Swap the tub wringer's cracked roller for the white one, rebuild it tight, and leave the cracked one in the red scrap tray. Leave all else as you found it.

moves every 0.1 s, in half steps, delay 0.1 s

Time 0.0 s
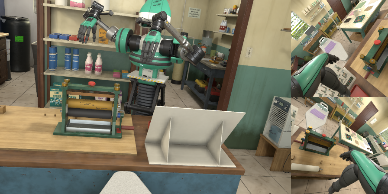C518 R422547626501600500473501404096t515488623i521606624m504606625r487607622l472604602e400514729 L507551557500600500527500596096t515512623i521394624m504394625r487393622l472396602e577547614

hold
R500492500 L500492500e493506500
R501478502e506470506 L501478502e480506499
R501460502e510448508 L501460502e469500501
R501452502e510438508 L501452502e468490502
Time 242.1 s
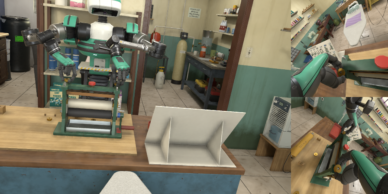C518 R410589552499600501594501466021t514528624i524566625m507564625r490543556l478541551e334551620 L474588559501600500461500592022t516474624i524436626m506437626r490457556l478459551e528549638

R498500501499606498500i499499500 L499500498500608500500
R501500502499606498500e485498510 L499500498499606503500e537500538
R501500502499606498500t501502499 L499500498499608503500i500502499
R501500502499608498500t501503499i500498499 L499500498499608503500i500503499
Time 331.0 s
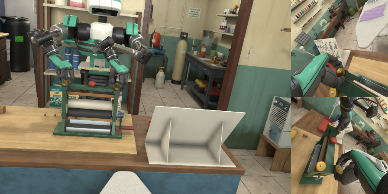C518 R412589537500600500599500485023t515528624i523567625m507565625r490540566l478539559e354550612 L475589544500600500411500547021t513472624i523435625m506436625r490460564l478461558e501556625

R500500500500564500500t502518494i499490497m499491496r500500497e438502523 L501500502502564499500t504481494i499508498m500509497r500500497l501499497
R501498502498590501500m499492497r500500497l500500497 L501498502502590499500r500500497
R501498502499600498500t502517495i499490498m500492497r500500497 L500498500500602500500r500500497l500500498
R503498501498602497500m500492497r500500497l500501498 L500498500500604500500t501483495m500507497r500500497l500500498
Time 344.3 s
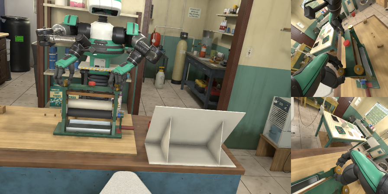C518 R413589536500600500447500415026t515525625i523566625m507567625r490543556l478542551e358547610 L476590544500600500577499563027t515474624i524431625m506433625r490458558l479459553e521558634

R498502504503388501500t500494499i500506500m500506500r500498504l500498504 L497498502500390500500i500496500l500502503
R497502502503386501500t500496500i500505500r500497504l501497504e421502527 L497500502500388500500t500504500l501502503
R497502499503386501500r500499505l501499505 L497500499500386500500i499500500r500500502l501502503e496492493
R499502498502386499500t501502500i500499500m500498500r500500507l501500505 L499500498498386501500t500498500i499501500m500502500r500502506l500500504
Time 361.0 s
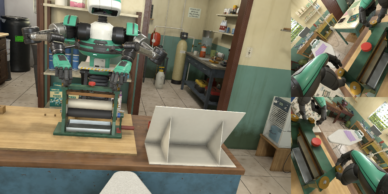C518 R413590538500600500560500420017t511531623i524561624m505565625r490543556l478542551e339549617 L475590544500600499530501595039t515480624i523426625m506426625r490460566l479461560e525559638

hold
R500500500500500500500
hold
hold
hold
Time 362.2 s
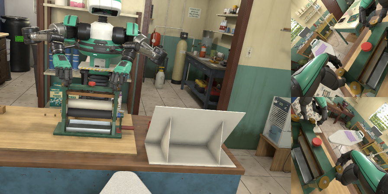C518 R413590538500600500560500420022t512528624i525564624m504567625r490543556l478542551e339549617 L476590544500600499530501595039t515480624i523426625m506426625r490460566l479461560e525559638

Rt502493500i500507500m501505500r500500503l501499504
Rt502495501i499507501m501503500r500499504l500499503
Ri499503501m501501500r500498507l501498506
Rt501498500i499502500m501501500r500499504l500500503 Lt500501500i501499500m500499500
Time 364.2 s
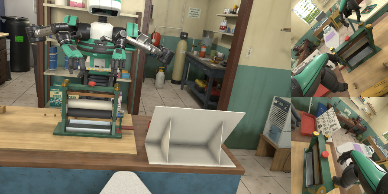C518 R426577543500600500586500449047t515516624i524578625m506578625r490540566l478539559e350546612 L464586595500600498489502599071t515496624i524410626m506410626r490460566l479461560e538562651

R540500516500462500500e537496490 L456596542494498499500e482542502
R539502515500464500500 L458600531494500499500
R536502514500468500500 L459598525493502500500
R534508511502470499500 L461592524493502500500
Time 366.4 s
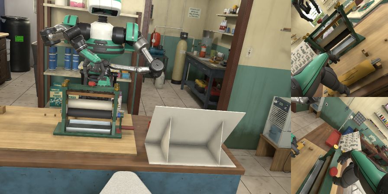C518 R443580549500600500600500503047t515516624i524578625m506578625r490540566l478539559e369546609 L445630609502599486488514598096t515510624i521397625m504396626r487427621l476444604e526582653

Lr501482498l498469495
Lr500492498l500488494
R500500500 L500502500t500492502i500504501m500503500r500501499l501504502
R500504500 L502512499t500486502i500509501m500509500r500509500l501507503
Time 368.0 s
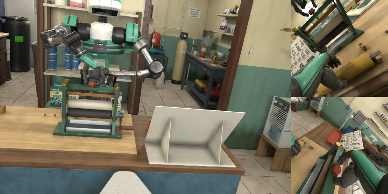C518 R443587548500600500600500503046t515516624i524577625m506577625r490540566l478539559e368550609 L446644608502599486488514598056t515489625i521417626m504417625r488416622l473414609e525586656

R500506500 L501520502
L500512500
hold
hold
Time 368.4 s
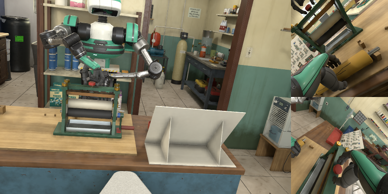C518 R443588548500600500600500503046t515516624i524577625m506577625r490540566l478539559e368550609 L446647608502599486488514598058t515490625i521417626m504416625r488416622l473414609e525587656

Rt500504500i500497500m500496500 Lt500496500i500504500m500504500r500504500l500505500
Rt500509500i500491500m500491500 Lt500491500i500509500m500509500r500509500l500511500
Rt500512500i500488500m500488500 Lt500488500i500512500m500512500r500512500l500512500
Rt500508500i500493500m500496500 Lt500498500i500501500m500501500r500506500l500504500
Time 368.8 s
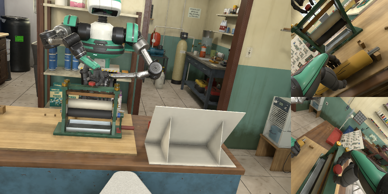C518 R443588548500600500600500503028t515524625i524568625m506568626r490540566l478539559e368550609 L446647608502599486488514598044t515484625i521425626m504425626r488425622l472426609e525587656

Rt501510498i499496499m500495498r500500499l500501499 Lt501489498i500503499m500499499
Rt502525492i498490497m499489495r500500497l501501498 Lt502472493i500511497m500503498r500503499
Rt504537484i498482494m499483492l501501497 Lt504460486i499519495m500509497r500506499
Ri498482494r500500497 Lt503462487
R501498502500504500500t505537484i498479493m500481493r500500497l500500498 Lt504460486i499522495m500512498l500503500
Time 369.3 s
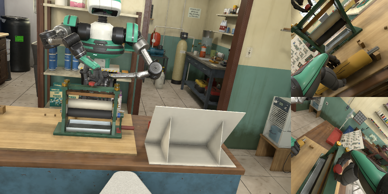C518 R443588548500600500600500503024t515528624i524568625m506567624r490540563l479540556e368550609 L446648608502599486488514598041t515481624i521425625m504424624r487424622l472424609e525587657

R503498501500520500500i497479493r500500497l500500498 Li500522494l500504500
R503498501500542500500t504536484i497480493r500500497l500500498e457498505
R501498502500568500500t504534486i497482494m499483493r500501497l501501498 Lt504461486i500521495r500507499
R500498500500586500500t504531488i497485495m499485494r500501497l500501498 Lt503462487i499520495m500510497l500502500
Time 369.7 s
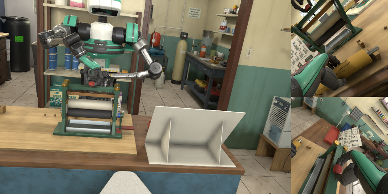C518 R443588548500600500599500484024t515527624i524566625m507566625r490540560l479540554e361550610 L446647608502599486489514598041t515482624i521426625m504425625r487425622l472427609e525587657

R500498500499598498500t504528490i497486496m499486495l500501498 Lt503464488i499519495
R501498502499604498500t504526491i497487496m500487495r500501498l500501498 Lt503465489i499518496m501509498
R503498501498602497500t503525491i498487496m500488495 Lt503466490i500517496
R502498499499596498500t503524492r500501499e520478494 Lm500508498r501506499
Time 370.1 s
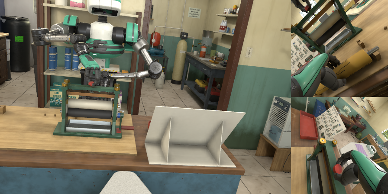C518 R443588548500600500561500421025t515527624i524567625m506567625r490541557l478542551e355547611 L446647608502599486489514598041t515482624i521426625m504426625r487426622l472428609e525587657

R502496499501586497500t503524492i498488496r500502499 Lt503467490m500508498
R502496499500576500500i498487496 Li499516496
R502496499500564500500t503526491
R500496500500554500500t504527491i498487496
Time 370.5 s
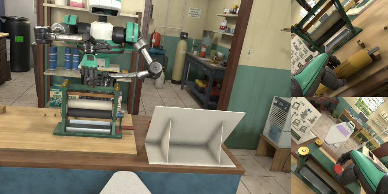C518 R443588548500600500513500401025t513526624i524566625m506567625r490543556l478542551e362545610 L446647608502599486489514598041t515482624i521426625m504426625r488425622l472428609e525586657

R500496500500548500500t506527491i498487496m499487495e535488495
R500496500500544500500t508527491m499486495
R499496498500542500500
R497496499500538500500t510527491
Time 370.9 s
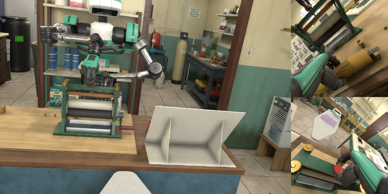C518 R443588548500600500482500402025t511527624i524566625m506567625r490543556l478542551e369544609 L446647608502599486489514598041t515482624i521426625m504426625r488426622l472428609e525587656

R497496499500530500500
R498496501500520500500t511526491
R498496501500516500500
R498496501500516500500t512525492i497489497m499486495
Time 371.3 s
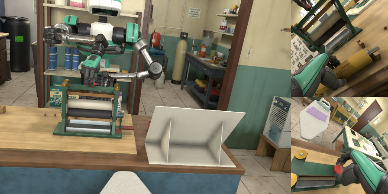C518 R443588548500600500468500405025t511527624i525566625m507568625r490543556l478542551e373544609 L446647608502599486489514598041t515482624i521426625m504426625r488426622l472428609e525587656

R498498501500496500500 L498500501500500500500
hold
hold
Rt511525492i498488496m499487495
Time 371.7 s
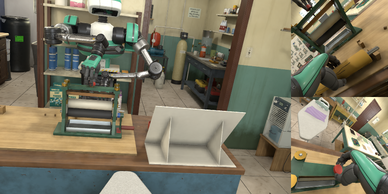C518 R443588548500600500469500405025t512526624i524566625m506567625r490543556l478542551e373544609 L446647608502599486489514598041t515482624i520426625m504426625r488426622l472428609e525587656

hold
R500498500500504500500t512525492 Lt502466489i500517496
R500498500500510500500
R500498500500516500500m500488495
R500498500500518500500
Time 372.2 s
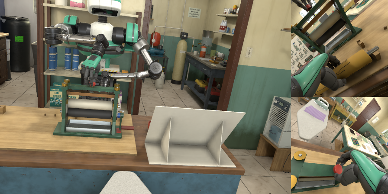C518 R443588548500600500465500406025t512526624i524566625m506567625r490543556l478542551e374544609 L446647608502599486489514598041t515482624i521426625m504426625r488426622l472428609e525587656

R498498501500516500500
Rt514525492m499487495 Lt502465489m500509497
R498498501
hold
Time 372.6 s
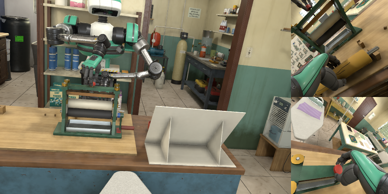C518 R443589548500600500460500409025t512527624i525566625m506568625r490543556l478542551e376544609 L446647608502599486489514598041t515482624i521426625m504426625r488426622l472428609e525587656

L500498500
hold
Rt515525491 Lt502464489i500518496
hold
R497498502500504500500
Rt516527490i497487495m499486494
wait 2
Rt510517495i498492498m500491497
Rt501503500i500498500m500499500
Rt499499500i500501500m500501500
Rt499499500m500502500
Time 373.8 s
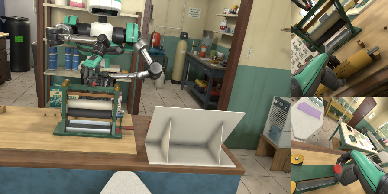C518 R443588548500600500459500409028t513525624i525568625m506568626r490543556l478542551e376544609 L446647608502599486489514598041t515482624i521426625m504426625r488426622l472428609e525587656

Rt500499500i499501500m500502500
Rt501498500i500502500m500503500
Rt501493500i500506500m500505500r500498502l500499502
Rt502495500i499506500m500504500r500499504l501498503
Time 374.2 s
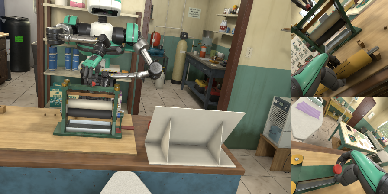C518 R443588549500600500458500409037t513520624i525572625m506573625r490542557l478541552e376544609 L446647608502599486489514598041t515482624i521426625m504426625r488426622l472428609e525587656

R500498500i499503500r500497505l500498505
Rt501500500r500499506l500499503
R500496500t501497500i500503500m500503500 L500494500
R500492500r500501503l500500502 L502480499
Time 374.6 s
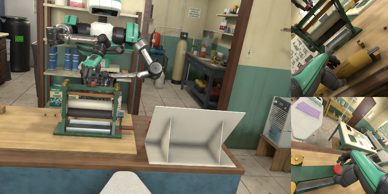C518 R443588548500600500458500409043t515518624i524576625m506576626r490540564l478540556e376544609 L446647608502599486489514598041t515482624i521426625m504426625r488426622l472428609e525587656

R498486501m500503500r500500502 L505460497
R499480503r500500502 L507436493
R499476503l501500502 L514422493
R501472502 L530408492t501465490i499517496e534458496
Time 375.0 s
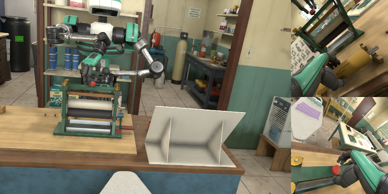C518 R443584548500600500458500409046t515516624i524577625m506578626r490540566l479539559e376543609 L448635607501599486489514598041t516482624i521426625m504426625r488426622l472428609e528584656

R498470501 L555414492502500499500e553446510
R498466501 L581436488503500501500e568436533
R494464502t500496500i500504500m500504500 L601464489506500501500e576432555
R489464502500498500500t500490500i500510500m500509500 L610480488506500501500
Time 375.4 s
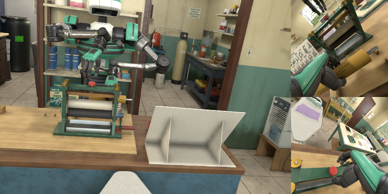C518 R442578548500600500458500409048t515515624i524578625m506579626r490540566l479539559e376540609 L462625605501599488488512599041t516482625i521426625m504426625r488426622l472428609e540572662

R482470502500492500500t500485500i500515500m500514500 L610486491504500499500t501467490
R479478502500486500500t500486500i500514500m500514500 L610490491504500499500
R479486502500484500500t500491500 L610490491504500499500
R479490502500482500500 L611490490504498499500
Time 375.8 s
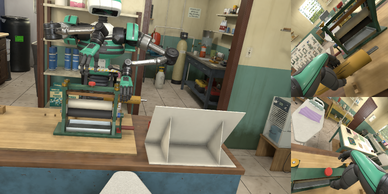C518 R439574549500600500465500406081t515499625i524595626m506595626r490540566l479539559e371538609 L484624603501600492489508599041t516482625i521426625m504426625r488426622l472428609e552559678

R479492502500482500500 L611490490506498501500
R479494502500482500500e463494503 L611490490506500501500
R477496501500482500500 L611490490504500499500
R474496501500482500500 L610490488504500499500
